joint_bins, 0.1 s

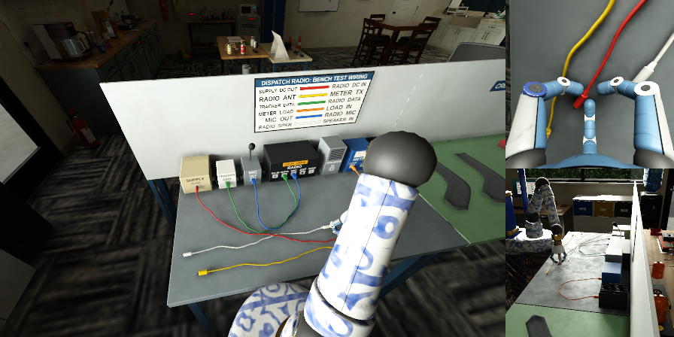R joints 37 33 -8 116 9 31 -48, 360 -285 2, 1 0 -100, 100 -6 1, 23, tips 0 -19 132, 18 10 132, -17 10 133. Torso joints 540. Base. Head -10 42. Camera 23 136 721, 73 -13 -67, -17 -99 0

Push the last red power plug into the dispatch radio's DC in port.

128 128 128 128 128 128 128 27 128 128 128 127 127 128 130 128 128 128 128 128 128 128 128
